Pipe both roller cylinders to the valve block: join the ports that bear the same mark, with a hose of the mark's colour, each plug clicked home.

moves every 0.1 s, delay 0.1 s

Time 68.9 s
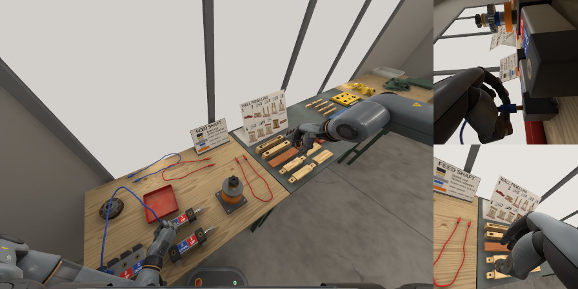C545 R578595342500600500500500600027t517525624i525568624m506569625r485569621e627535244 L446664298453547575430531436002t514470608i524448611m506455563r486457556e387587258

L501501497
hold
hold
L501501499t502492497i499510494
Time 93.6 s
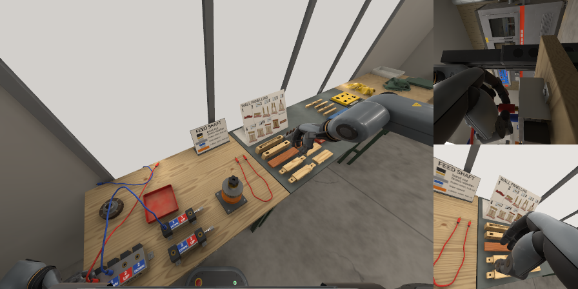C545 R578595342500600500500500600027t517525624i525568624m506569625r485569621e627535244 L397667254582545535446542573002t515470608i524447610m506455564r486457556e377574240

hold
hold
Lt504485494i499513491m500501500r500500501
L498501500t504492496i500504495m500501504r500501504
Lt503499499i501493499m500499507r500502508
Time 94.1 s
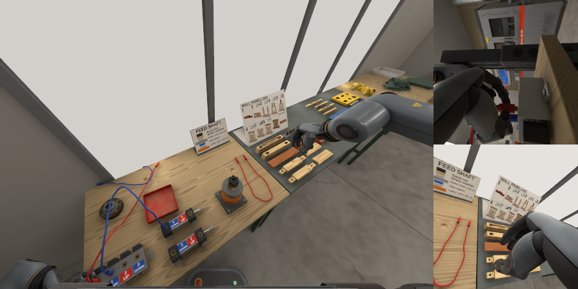C545 R578595342500600500500500600027t517525624i525568624m506569625r485569621e627535244 L397667254582545535446542573002t514470608i524447610m506455564r486457557e377574240

L499500500t503502500i501489499m500501509r500501507
L499499500i501489499m500501508r500501507
Lt502502500r500501505
L500497501i500498500m500500502r500501503e499497504
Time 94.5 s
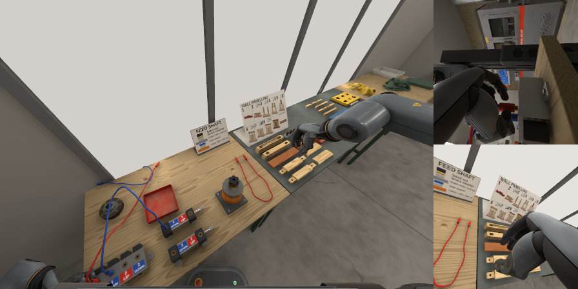C545 R578595342500600500500500600027t517525624i525568624m506569625r485569621e628535244 L397667254582545535446542573009t517471608i526436608m506456574r487459565e377574240

L500495503r500500501
L500493504
L500493503t499500500r500500499
L500495502
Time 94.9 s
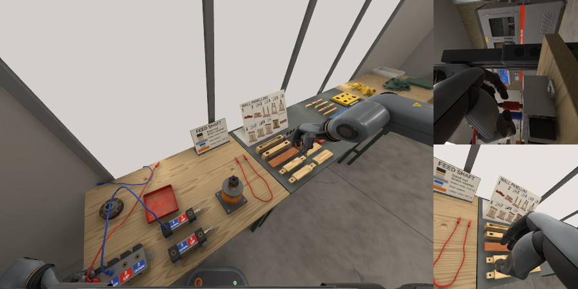C545 R578595342500600500500500600027t517525624i525568624m506569625r485569621e627535244 L397665255582546535446542573010t518472608i526435609m506456575r487460567e376572241

hold
hold
hold
L501499500t500499500i500501500
L503498501t501495498i500504498m500500498r500500499
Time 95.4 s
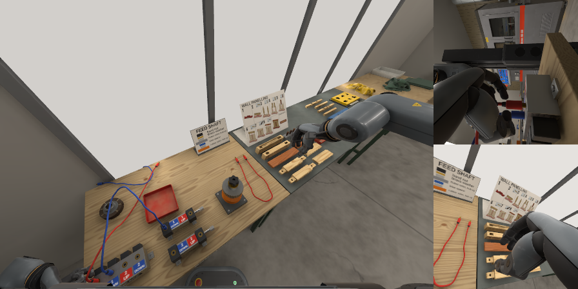C545 R578595342500600500500500600027t517525624i525568624m506569625r485569621e627535244 L397664255582545535446542573010t517472608i526435609m506456575r487460567e376571241

L504498501t500496500i499504500m500500501r500500501
Li499504500m500500501r500500501
L501499500t500498501i500503501m500500501r500500501
Li500504500
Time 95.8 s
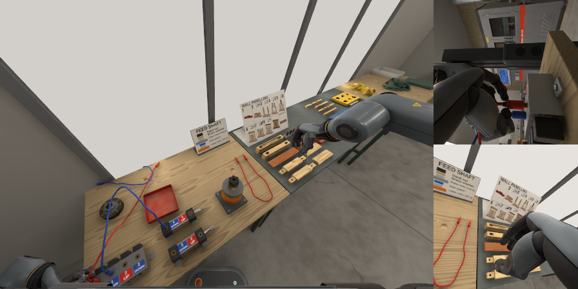C545 R578595342500600500500500600027t517525624i525568624m506569625r485569621e628535244 L398663255582545535446542573004t517468607i525439608m506456575r487460567e376570241

Lt500498500i499504501
L500500500t500497500i500504501
Lt500498499i500502499r500500499
Lt501493497i499506496m500500498r500500497
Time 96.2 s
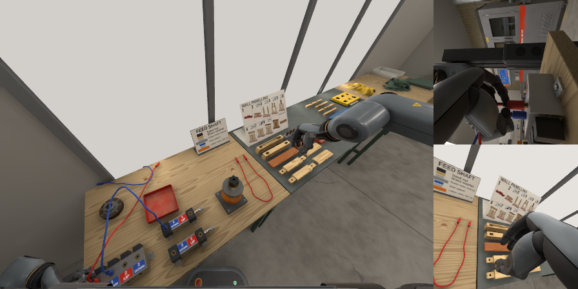C545 R578595342500600500500500600027t517525624i525568624m506569625r485569621e628535244 L398663255582545535446542573001t517467608i525443610m506456574r487460567e376569241

Lt502489495i499510494m500500497
Lt502491496i500509495m500500497r500500497
L500501500t502496499i500504498m500500497r500500497
L499503500m500500497r500500497
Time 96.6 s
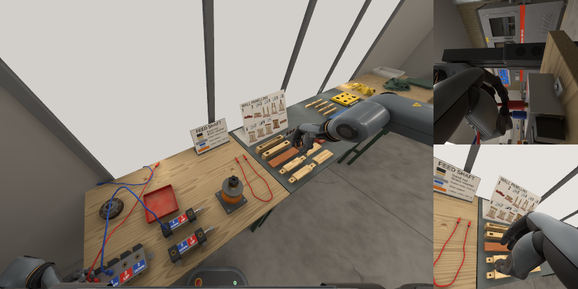C545 R578595342500600500500500600027t517525624i525568624m506569625r485569621e627535244 L398663255582545535446542573000t517464607i525445608m506456572r487460564e376569241

L498506500i500505498m500500497r500500497
L498507500t502495498i500506497m500500497r500500497
L499509500t502494497i499508496m500500497
L499510501t503493497i499509496m500500497r500499497
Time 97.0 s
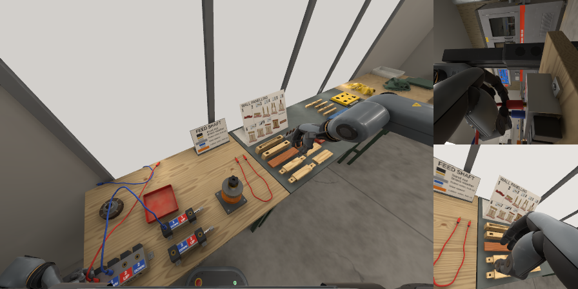C545 R578595342500600500500500600027t517525624i525568624m506569625r485569621e627535244 L397664256582545535446542573000t516463606i525444608m506456568r487460561e376571241

L499511502t503492497i499510495m500500497
L499510503t503491496i499511494m500500497
L499510503m500499498r500499499
Lt504493497
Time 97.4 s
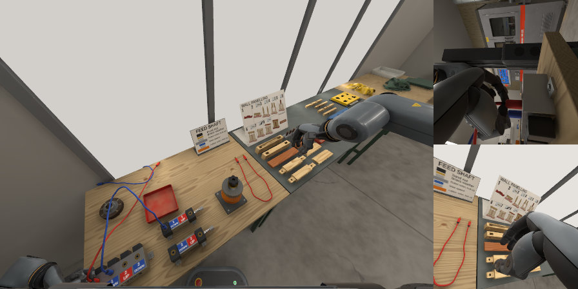C545 R578595342500600500500500600027t517525624i525568624m506569625r485569621e627535245 L397665256582545535446543573000t515461605i525443608m506456565r487459558e376573242

Li499512495r500499499
hold
hold
L499504502t504495498i499511496
